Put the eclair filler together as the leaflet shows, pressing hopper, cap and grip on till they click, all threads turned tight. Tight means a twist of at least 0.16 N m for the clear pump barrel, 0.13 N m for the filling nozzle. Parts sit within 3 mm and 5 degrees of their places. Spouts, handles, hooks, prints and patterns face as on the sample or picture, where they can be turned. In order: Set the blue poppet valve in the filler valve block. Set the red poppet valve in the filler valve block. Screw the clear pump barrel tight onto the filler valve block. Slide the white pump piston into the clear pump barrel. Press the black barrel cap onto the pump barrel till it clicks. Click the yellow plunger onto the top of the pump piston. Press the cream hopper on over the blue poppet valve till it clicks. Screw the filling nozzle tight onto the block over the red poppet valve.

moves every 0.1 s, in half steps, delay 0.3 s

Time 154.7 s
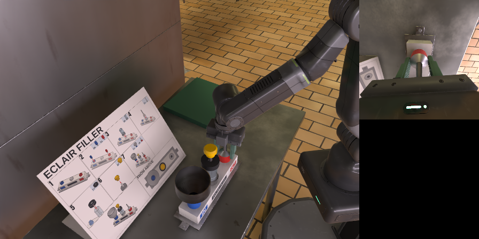C542 R525689410500600500578500438041e592567399

R502500504500614500500
R502500504500614500500
R502500504500614500500
R502500504500614500500
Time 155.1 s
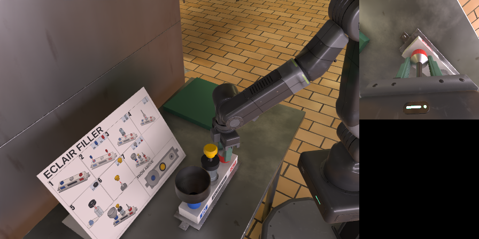C542 R525690410500600500507500400041e592567399

R502500504500614500500
R504500504500614500500
R504500504500614500500
R504500504500612500500
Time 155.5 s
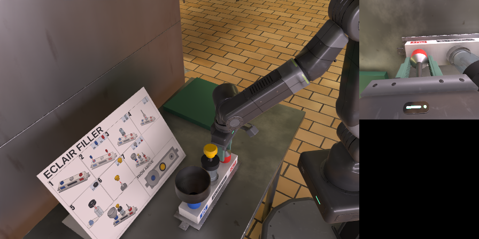C542 R525690411500600500431500428041e592567399

R504500502500610500500
R504500502500596500500
R504500502500580500500
R504500502500564500500
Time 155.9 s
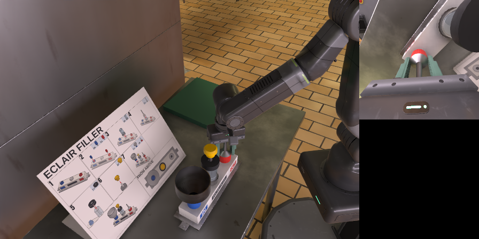C542 R526690411500600500400500501041e592567399

R504500502500554500500
R504500502500542500500
R502500500500534500500
R500500500500520500500
